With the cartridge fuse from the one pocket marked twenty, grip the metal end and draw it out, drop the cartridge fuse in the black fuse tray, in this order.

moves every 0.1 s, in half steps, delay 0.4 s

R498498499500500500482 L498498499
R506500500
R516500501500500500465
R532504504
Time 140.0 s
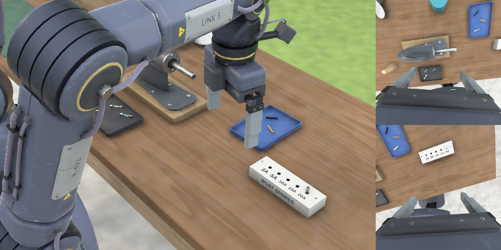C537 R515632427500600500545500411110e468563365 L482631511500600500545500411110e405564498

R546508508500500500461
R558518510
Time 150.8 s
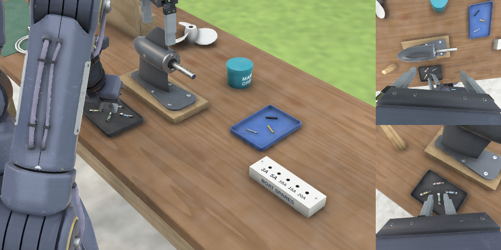C537 R451676504512587549597500477025e457571420 L482631512500600500545500411110e405564498

R481448481500500500540
R473434473500500500540
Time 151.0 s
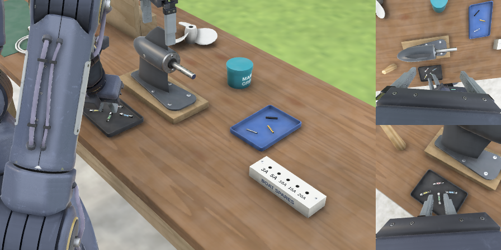C537 R451676504512587548597500477032e457571420 L482631512500600500545500411110e405564498

R468428463500500500540
R465430458500500500532
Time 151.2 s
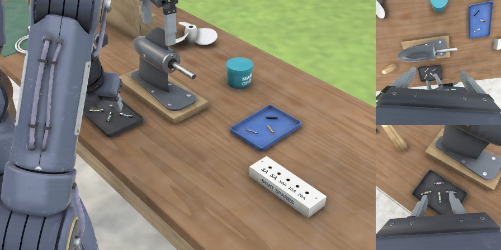C537 R450673503511587548597500477061e458570419 L482631512500600500545500411110e405564498

R465436458
R467446458
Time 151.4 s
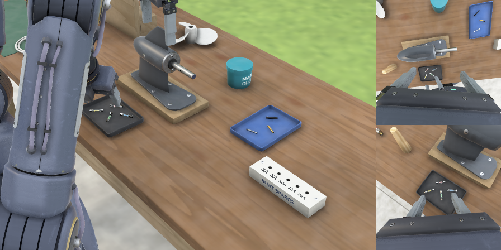C537 R448667501511587548597500477070e458568415 L482631512500600500545500411110e405564499

R475460467
R484474478
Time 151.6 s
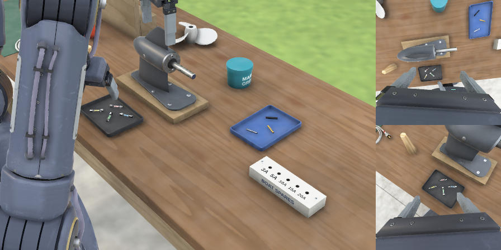C537 R444659497511587549597500477099e458565409 L482631512500600500545500411110e405564499

R492488487
hold
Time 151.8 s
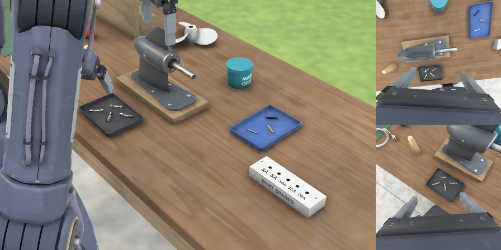C537 R440653493512587549597500477110e457563402 L482631512500600500545500411110e405564499

R499498497
hold
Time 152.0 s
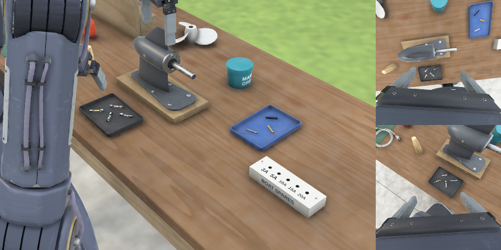C537 R438649490511587549597500477110e456561397 L482631511500600500545500411110e405564499

hold
hold
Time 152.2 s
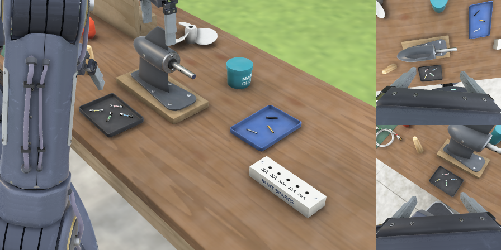C537 R437648488511587549597500477110e456561396 L482631512500600500545500411110e405564499

hold
hold
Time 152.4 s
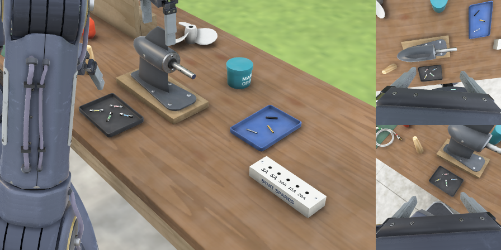C537 R437648489511587548597500477110e456561396 L482631512500600500545500411110e405564499

hold
hold
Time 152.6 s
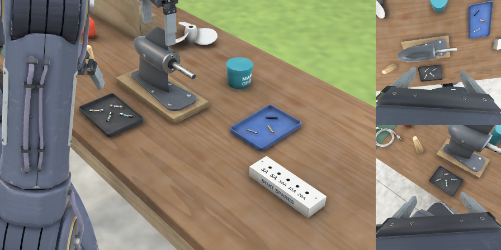C537 R437648489511587548597500477110e456561396 L482631512500600500545500411110e405564499

hold
hold
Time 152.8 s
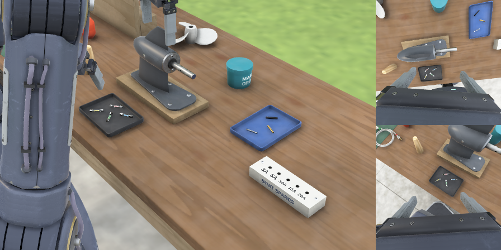C537 R437648489511587548597500477110e456561396 L482631512500600500545500411110e405564498

hold
hold
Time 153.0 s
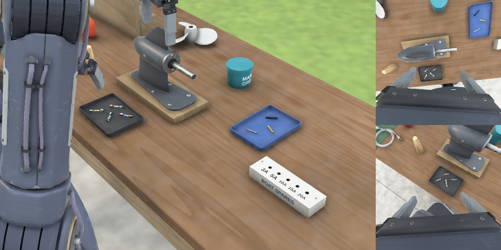C537 R437648489511587548597500477110e456561396 L482631512500600500545500411110e405564498

done
